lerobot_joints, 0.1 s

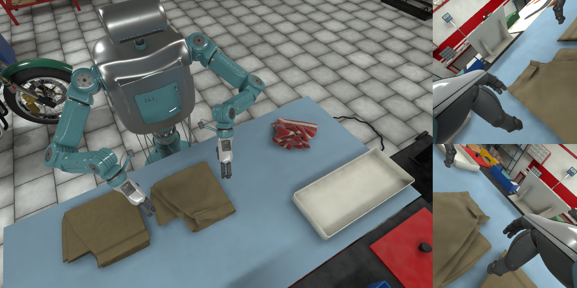R joints 53 43 -34 110 49 -83 29, 546 -221 142, -2 8 -100, 97 24 0, 75, tips 15 2 125, 21 92 126, 4 92 125. L joints 70 33 -58 106 46 -81 47, 550 100 142, -3 -9 -100, -96 27 1, 75, tips 15 -2 125, 21 -92 126, 4 -92 125. Torso joints 271. Base. Camera 977 -137 956, -53 27 -81, 48 88 -2
{"right_j1.pos": 52.6, "right_j2.pos": 43.3, "right_j3.pos": -34.1, "right_j4.pos": 110.4, "right_j5.pos": 49.5, "right_j6.pos": -82.8, "right_j7.pos": 29.2, "right_grip.pos": 78, "right_thumb_x.pos": 15.2, "right_thumb_y.pos": 2.0, "right_thumb_z.pos": 124.9, "right_index_x.pos": 21.3, "right_index_y.pos": 92.2, "right_index_z.pos": 125.5, "right_middle_x.pos": 3.9, "right_middle_y.pos": 91.7, "right_middle_z.pos": 125.1, "left_j1.pos": 69.6, "left_j2.pos": 32.8, "left_j3.pos": -58.4, "left_j4.pos": 106.4, "left_j5.pos": 46.3, "left_j6.pos": -80.7, "left_j7.pos": 46.8, "left_grip.pos": 78, "left_thumb_x.pos": 15.1, "left_thumb_y.pos": -1.9, "left_thumb_z.pos": 124.8, "left_index_x.pos": 20.8, "left_index_y.pos": -91.6, "left_index_z.pos": 125.8, "left_middle_x.pos": 3.8, "left_middle_y.pos": -92.0, "left_middle_z.pos": 125.5, "t1.pos": 271.4, "forward.pos": 0.0, "left.pos": 0.0, "turn_left.pos": 0.0}

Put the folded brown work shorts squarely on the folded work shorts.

{"right_j1.pos": 52.8, "right_j2.pos": 43.0, "right_j3.pos": -34.3, "right_j4.pos": 110.0, "right_j5.pos": 49.2, "right_j6.pos": -82.8, "right_j7.pos": 29.2, "right_grip.pos": 78, "right_thumb_x.pos": 15.2, "right_thumb_y.pos": 2.1, "right_thumb_z.pos": 124.9, "right_index_x.pos": 21.1, "right_index_y.pos": 92.5, "right_index_z.pos": 125.3, "right_middle_x.pos": 4.0, "right_middle_y.pos": 91.2, "right_middle_z.pos": 125.2, "left_j1.pos": 69.5, "left_j2.pos": 32.9, "left_j3.pos": -58.4, "left_j4.pos": 106.1, "left_j5.pos": 46.4, "left_j6.pos": -80.3, "left_j7.pos": 46.6, "left_grip.pos": 78, "left_thumb_x.pos": 15.2, "left_thumb_y.pos": -1.2, "left_thumb_z.pos": 124.6, "left_index_x.pos": 20.7, "left_index_y.pos": -91.5, "left_index_z.pos": 125.8, "left_middle_x.pos": 3.8, "left_middle_y.pos": -92.2, "left_middle_z.pos": 125.4, "t1.pos": 271.5, "forward.pos": -27.7, "left.pos": -31.1, "turn_left.pos": -0.5}
